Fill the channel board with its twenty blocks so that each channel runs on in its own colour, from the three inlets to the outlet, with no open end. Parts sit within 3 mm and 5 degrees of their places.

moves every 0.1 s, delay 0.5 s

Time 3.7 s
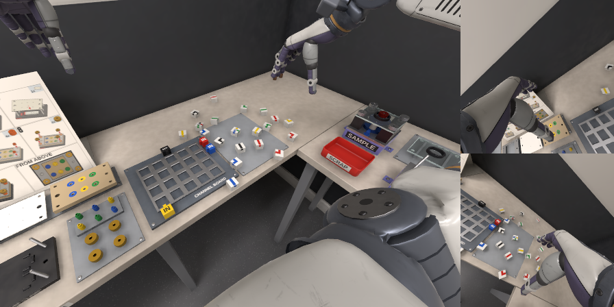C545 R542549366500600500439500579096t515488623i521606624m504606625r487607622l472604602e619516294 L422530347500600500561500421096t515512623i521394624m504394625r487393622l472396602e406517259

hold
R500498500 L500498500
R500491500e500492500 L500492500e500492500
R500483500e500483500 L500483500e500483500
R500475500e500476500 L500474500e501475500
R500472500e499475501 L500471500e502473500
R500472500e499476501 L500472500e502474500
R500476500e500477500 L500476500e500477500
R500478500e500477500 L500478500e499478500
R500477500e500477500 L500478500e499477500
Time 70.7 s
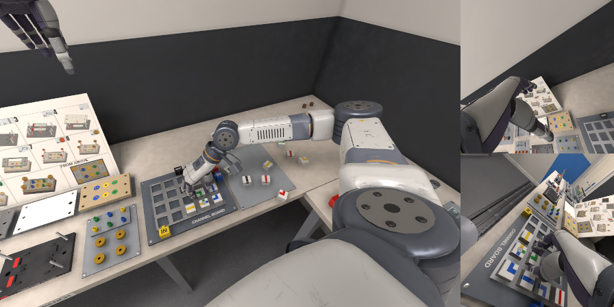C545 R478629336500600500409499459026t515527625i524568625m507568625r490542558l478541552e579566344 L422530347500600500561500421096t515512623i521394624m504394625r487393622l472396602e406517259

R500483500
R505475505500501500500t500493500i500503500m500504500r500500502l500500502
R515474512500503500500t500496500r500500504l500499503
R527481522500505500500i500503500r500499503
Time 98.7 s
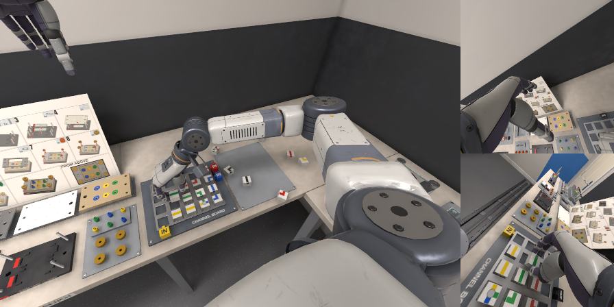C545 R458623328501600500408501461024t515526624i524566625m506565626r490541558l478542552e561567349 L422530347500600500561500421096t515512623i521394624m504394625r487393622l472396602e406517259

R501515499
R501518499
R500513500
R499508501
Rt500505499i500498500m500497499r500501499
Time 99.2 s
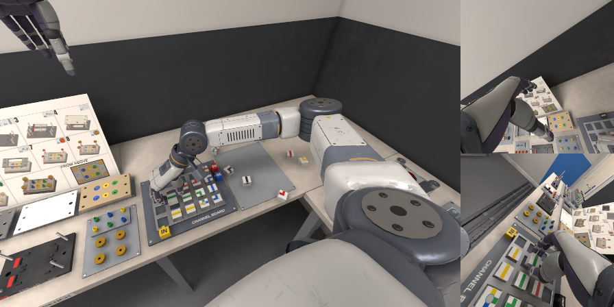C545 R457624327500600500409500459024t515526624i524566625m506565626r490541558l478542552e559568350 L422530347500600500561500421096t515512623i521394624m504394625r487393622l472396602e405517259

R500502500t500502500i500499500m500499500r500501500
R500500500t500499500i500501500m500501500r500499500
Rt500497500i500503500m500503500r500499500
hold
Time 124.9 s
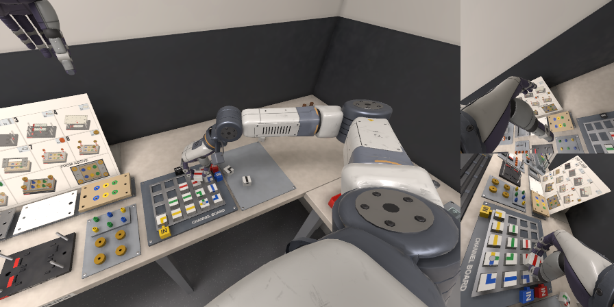C545 R473619345501600500400501502024t515526624i524565626m507566625r490543557l478541552e582565343 L422530347500600500561500421096t515512623i521394624m504394625r487393622l472396602e405517259

R492505497
hold
hold
hold
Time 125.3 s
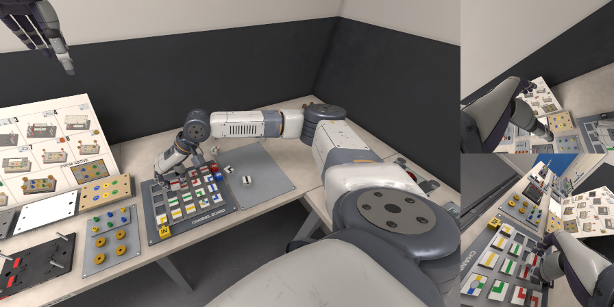C545 R456622338500600500405500468024t515526624i524565626m507566625r490543557l478541552e562571348 L422530347500600500561500421096t515512623i521394624m504394625r487393622l472396602e406517259

hold
hold
R500507500500503500500
R500514500500506500500
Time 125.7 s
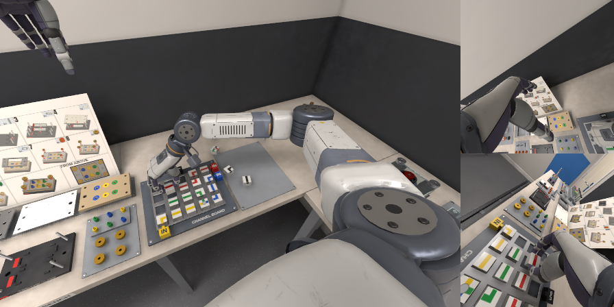C545 R453623337500600500409500459024t515526624i524565626m507566625r490543557l478541552e555572349 L422530347500600500561500421096t515512623i521394624m504394625r487393622l472396602e406517259

R500517500
R500513500500503500500
R500508500
R500504500t501506499i499496499
Rt500502500i500498500m500499500
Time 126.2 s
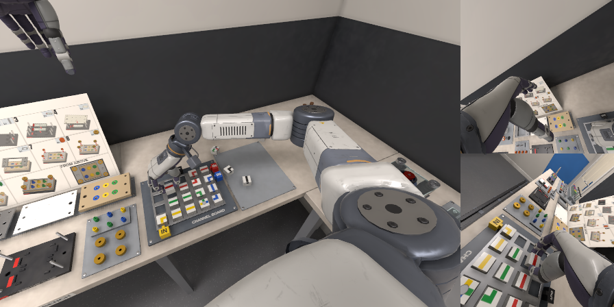C545 R453625337500600500408500461024t515526624i524565626m507566625r490543557l478541552e556572349 L422530347500600500561500421096t515512623i521394624m504394625r487393622l472396602e406517259

R500500500t500499500i500501500m500501500
R500499500t500497500i500503500m500503500
Rt500497500i500503500m500504500
hold
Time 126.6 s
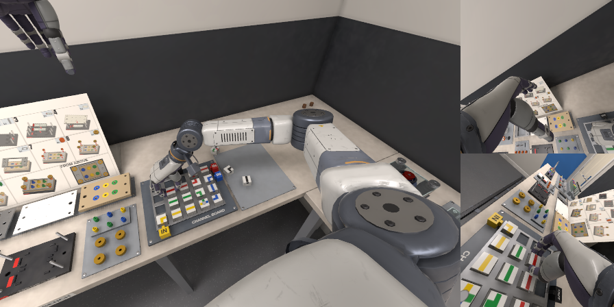C545 R453629337500600500406500465024t515526624i524565626m507566625r490543557l478541552e556574348 L422530347500600500561500421096t515512623i521394624m504394625r487393622l472396602e406517259

Ri500501500m500501500
Rt500498500m500499500
R501494500
R501483500t501497500
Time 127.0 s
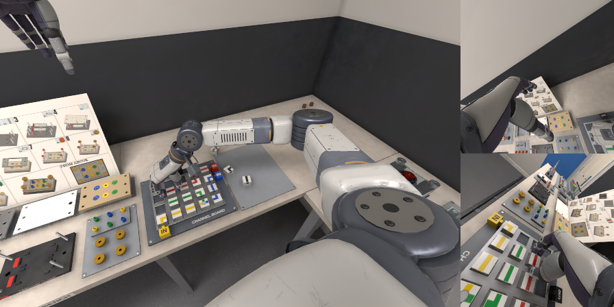C545 R453629337500600500406500465028t515525624i524567626m507568625r490543557l478541552e556574348 L422530347500600500561500421096t515512623i521394624m504394625r487393622l472396602e406517259

R505475505500502500500t501494500i500506500m500503500r500500502l500499502
R513474512500505500500t500497500i500505499m500504500r500497504l500499504
R526482522500508500500t500499500r500497504l500499503
R537490532500510500500t500501500r500500502l501498503e540487494
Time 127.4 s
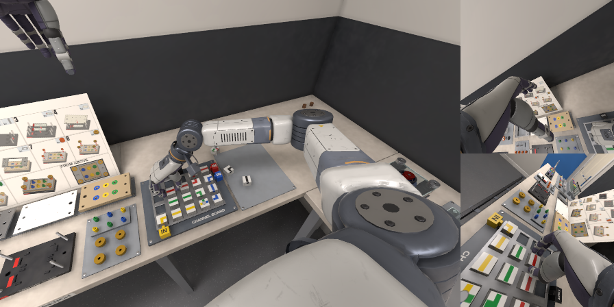C545 R453629337500600500406500465030t515524624i524568626m507570625r490543557l478541552e556574348 L422530347500600500561500421096t515512623i521394624m504394625r487393622l472396602e406517259

R545497538500511500500r500500502l501499503e543487491
R546500539500511500500r500500502e541488489
R546501539500511500500r500500502e540488487
R546500539500511500500r500500502l500500502
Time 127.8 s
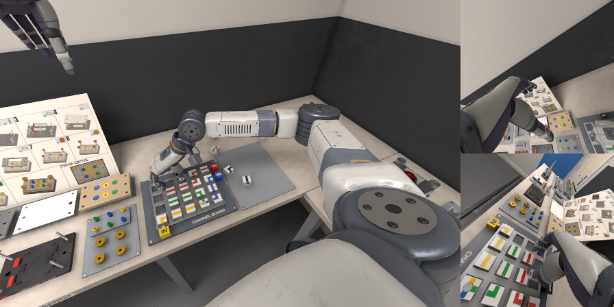C545 R456621340500600500405500469039t515519624i524573625m507573625r490541560l478540555e559571349 L422530347500600500561500421096t515512623i521394624m504394625r487393622l472396602e406517259

R546500539500511500500r500500502
R547500540500511500500r500500502
R546500540500511500500
R546501540500511500500
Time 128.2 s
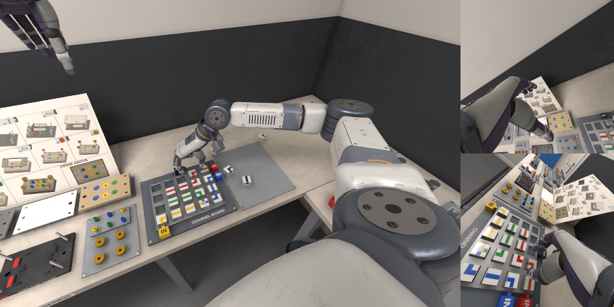C545 R472619354500600500402500483038t515520624i524573625m507573625r490540563l479539558e574566346 L422530347500600500561500421096t515512623i521394624m504394625r487393622l472396602e405517259

R546500540500511500500
R546500539500511499500
R546500539500511499500
R546500539500511500500
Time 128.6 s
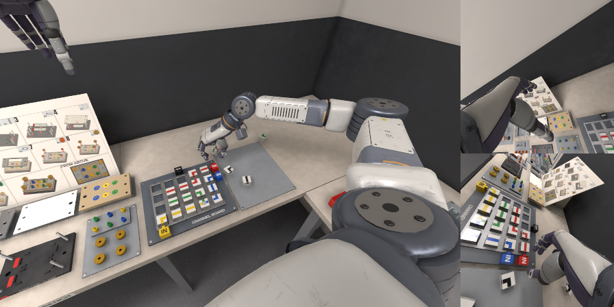C545 R490619369500600500400500497038t515520624i524573625m507573625r490541565l478539560e587563340 L422530347500600500561500421096t515512623i521394624m504394625r487393622l472396602e405517259

R546501540500511500500
R546501540500511500500
R544505538500511499500
R541510535500511500500
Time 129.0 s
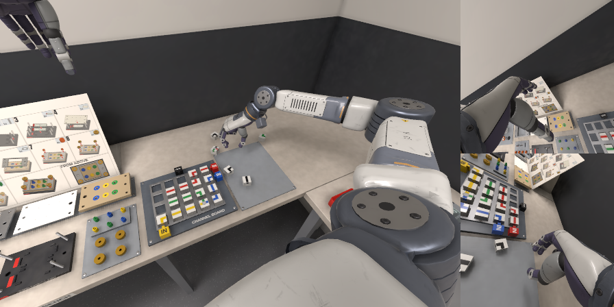C545 R508619384500600500401500512038t515520624i524573625m507573625r490541565l478539560e595560336 L422530347500600500561500421096t515512623i521394624m504394625r487393622l472396602e405517259

R534513529501510500500e498501502
R525515522501508500500e498500501
R516512513501506499500
R507507506
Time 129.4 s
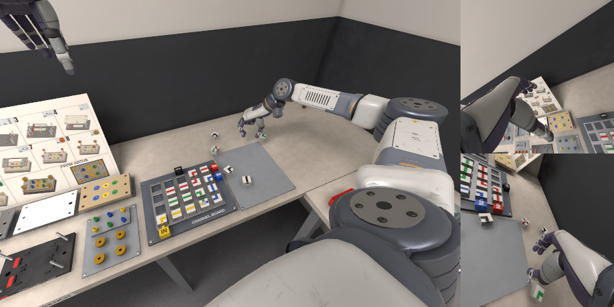C545 R525619400500600500404500526038t515520624i524573625m507573625r490541565l478539560e599558333 L422530347500600500561500421096t515512623i521394624m504394625r487393622l472396602e405517259

hold
R500500500500500500500
hold
hold
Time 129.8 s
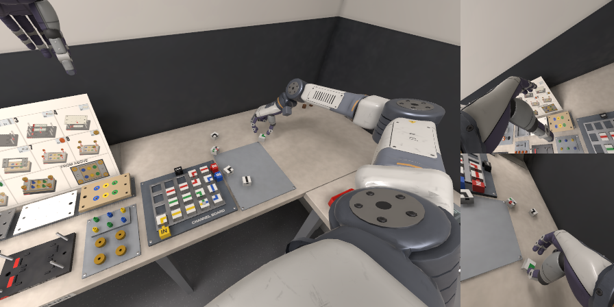C545 R537625410499600500407500538038t515520624i524573625m507573625r490541565l478539560e598559333 L422530347500600500561500421096t515512623i521394624m504394625r487393622l472396602e405517259

R499510500i500501500
R499518500t500505499i499498500m500498499l501501499
R499520500t500505500i500496500m500495500l501500500
R500514501
R500508500t500503500i500496500m500496500
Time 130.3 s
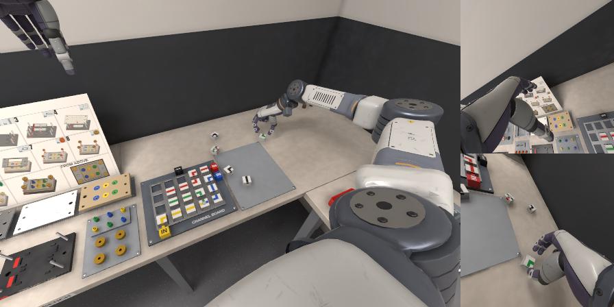C545 R538625411500600500408500540038t515520624i524573625m507573625r490541565l478539560e598559334 L422530347500600500561500421096t515512623i521394624m504394625r487393622l472396602e405517259

Rt500504500i500496500m500495500
Ri500496500m500495500
Rt500499500i500496500m500498500
Rt500501500i499500500
